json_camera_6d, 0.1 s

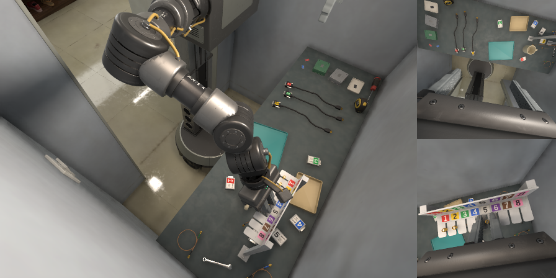R 164 178 612, 40 68 61, -59 70 -40, 15. L 358 -380 654, 0 49 87, -61 69 -39, 110. Base. Camera 1018, 0 -49 -87
{"right": {"position": [0.164, 0.178, 0.612], "rotation": [0.699, 0.202, -0.686, -0.593, 0.700, -0.398], "gripper": 0.015}, "left": {"position": [0.358, -0.380, 0.654], "rotation": [0.790, 0.535, -0.300, -0.614, 0.687, -0.389], "gripper": 0.110}, "base": [0.000, 0.000, 0.000]}

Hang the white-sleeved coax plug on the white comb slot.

{"right": {"position": [0.151, 0.165, 0.610], "rotation": [0.698, 0.201, -0.687, -0.593, 0.701, -0.397], "gripper": 0.015}, "left": {"position": [0.358, -0.381, 0.655], "rotation": [0.790, 0.535, -0.300, -0.614, 0.687, -0.389], "gripper": 0.110}, "base": [0.000, 0.000, 0.000]}
